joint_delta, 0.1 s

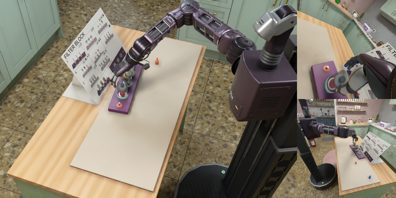R joints 98 67 -114 103 -113 40 -145, 511 -299 129, 1 0 -100, 97 22 1, 54, tips 13 6 105, 20 73 106, 5 73 105, -8 33 56, -18 33 50. Torso joints 686. Base. Camera 562 749 1168, -11 -67 -74, -99 13 4

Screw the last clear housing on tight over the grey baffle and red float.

R484501491469557459400501t500500500i500500500m500500500r500500500l500500500 B500500500
